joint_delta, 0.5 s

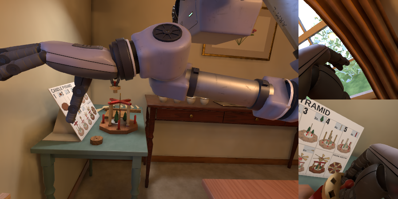R joints -31 66 123 18 -59 70, 394 -478 274, 0 0 -100, 90 -43 0, 6, tips 15 34 124, 21 56 126, 5 54 124, -12 43 56, -28 40 51. L joints -36 22 134 -29 -33 60, 389 333 342, 61 -1 -79, -77 -26 -59, 96, tips 15 12 123, 26 -105 124, 5 -106 125, -16 -106 122, -40 -102 103. Torso joints 679. Base. Camera 225 601 406, -6 -98 -20, -100 4 7

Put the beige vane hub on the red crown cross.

R573255628365219449494t502514495i499491497m500496498r500500500l500500500 L501496501503500493500 B500500500
